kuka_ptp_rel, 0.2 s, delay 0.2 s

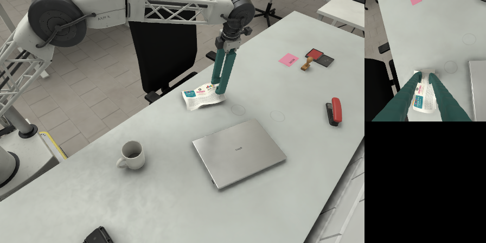R joints -61 47 52 11 76 -4, 532 998 825, -11 17 -98, 88 -45 -18, 33. Torso joints 185. Camera 943 306 1535, -41 45 -79, 70 71 4

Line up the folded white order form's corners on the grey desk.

PTP_REL {A1 -0.83, A2 -1.29, A3 1.96, A4 -2.19, A5 -1.03, A6 1.04}
